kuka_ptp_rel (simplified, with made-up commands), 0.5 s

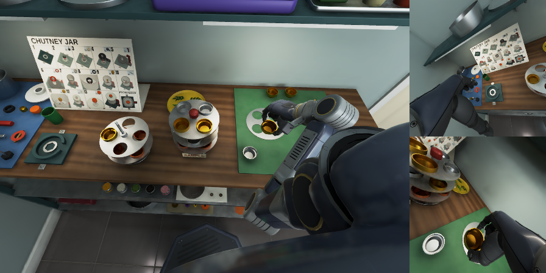R joints 21 11 35 120 29 -104 -46, 363 -387 136, 8 0 -100, 100 6 8, 32, tips 15 14 124, 15 78 125, 6 44 63, -10 41 57, -22 41 52. L joints 69 87 -48 94 76 -97 19, 485 367 394, 0 0 -100, -100 0 0, 96, tips 15 12 123, 21 -106 124, 4 -106 125, -13 -107 122, -28 -104 102. Torso joints 648. Base. Head -22 57. Camera 97 -26 656, 50 -21 -84, -38 -92 0

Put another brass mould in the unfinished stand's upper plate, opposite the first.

R: PTP_REL {A1 -6.67, A2 13.89, A3 -8.55, A4 -5.98, A5 -0.59, A6 -4.28, A7 2.80}
R: GRIP(17.0)
R: SET_ring({ring_x -0.9, ring_y 1.0, ring_z -1.3})
L: PTP_REL {A1 0.06, A2 -0.01, A3 0.05, A4 0.07, A5 0.04, A6 -0.03, A7 0.01}
